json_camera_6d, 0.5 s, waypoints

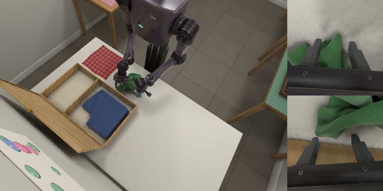R -191 -65 1301, -20 71 68, 95 32 -5, 57. L -27 -12 1287, -2 33 94, -72 65 -24, 48. Base. Camera 1208, 9 -42 -90
{"right": {"position": [-0.191, -0.065, 1.301], "rotation": [0.255, -0.634, 0.730, 0.947, 0.318, -0.055], "gripper": 0.057}, "left": {"position": [-0.027, -0.012, 1.287], "rotation": [0.691, 0.686, -0.228, -0.722, 0.647, -0.243], "gripper": 0.048}, "base": [0.000, 0.000, 0.000]}

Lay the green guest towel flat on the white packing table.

{"right": {"position": [-0.196, -0.045, 1.318], "rotation": [0.254, -0.633, 0.731, 0.947, 0.318, -0.054], "gripper": 0.057}, "left": {"position": [-0.029, -0.002, 1.309], "rotation": [0.691, 0.686, -0.226, -0.723, 0.654, -0.223], "gripper": 0.045}, "base": [0.000, 0.000, 0.000]}
